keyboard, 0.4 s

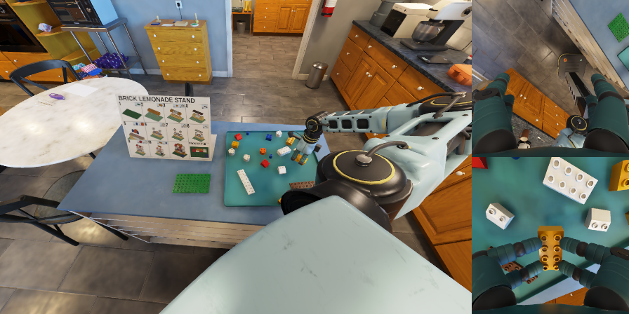R 300 596 448, 0 100 0, 62 0 78, 20, tips 19 -17 109, 19 19 109, -19 18 109, -19 -18 109. L -466 79 -81, 0 100 0, 75 0 66, 112, tips 19 66 131, 19 -66 131, -19 -66 131, -19 66 131. Base. Head -41 52. Camera 645, 0 79 61, 100 0 0

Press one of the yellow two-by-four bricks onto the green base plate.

R> a97 r11 s19 e29 x15 L> a1
